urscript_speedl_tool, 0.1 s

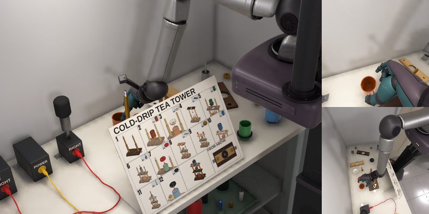R -179 1072 1455, -53 85 1, 2 0 100, 50, tips 15 2 125, 15 91 125, 6 44 75, -10 41 66, -22 39 60. Base. Camera 1170, -3 59 81, 100 5 0

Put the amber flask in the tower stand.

speedl(in_tool([-0.007, -0.001, 0.054, 0.00, 0.00, 0.00]), a=5)
rq_move(127)
set_thumb([0.001, 0.020, 0.000])
set_index([0.010, -0.020, 0.000])
set_middle([0.000, 0.007, -0.011])
set_ring([0.000, 0.000, 0.000])
set_little([0.000, 0.000, 0.000])
set_base([0.000, 0.000, 0.00])
